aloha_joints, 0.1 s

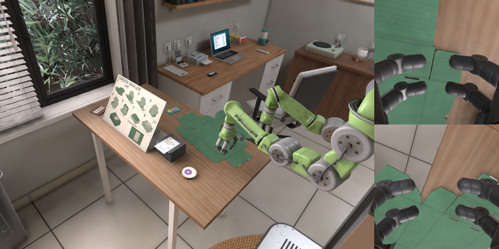R joints -10 -23 76 59 123 140 22, 477 -141 112, 6 -4 -100, -38 92 -6, 45, tips 18 -31 131, 18 31 131, -18 31 131, -18 -31 130. L joints -13 7 57 36 135 127 58, 558 85 74, -2 0 -100, 0 100 0, 24, tips 18 21 129, 18 -19 129, -18 -19 129, -18 19 129. Torso joints 695. Base. Camera 107 974 953, 50 -62 -60, -74 -67 7
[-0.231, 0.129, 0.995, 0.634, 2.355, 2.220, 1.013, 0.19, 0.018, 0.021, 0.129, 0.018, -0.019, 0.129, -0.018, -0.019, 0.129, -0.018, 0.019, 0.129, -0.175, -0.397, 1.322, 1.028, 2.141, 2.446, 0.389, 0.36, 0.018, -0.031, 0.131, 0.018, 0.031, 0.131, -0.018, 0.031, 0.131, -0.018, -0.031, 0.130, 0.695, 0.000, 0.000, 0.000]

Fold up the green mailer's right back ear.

[-0.274, 0.343, 0.740, 0.575, 2.465, 2.039, 1.165, 0.18, 0.018, 0.020, 0.130, 0.018, -0.018, 0.130, -0.018, -0.018, 0.130, -0.018, 0.018, 0.130, -0.196, -0.373, 1.268, 1.033, 2.197, 2.346, 0.313, 0.36, 0.018, -0.031, 0.131, 0.018, 0.031, 0.131, -0.018, 0.031, 0.131, -0.018, -0.031, 0.131, 0.696, 0.000, 0.000, 0.000]
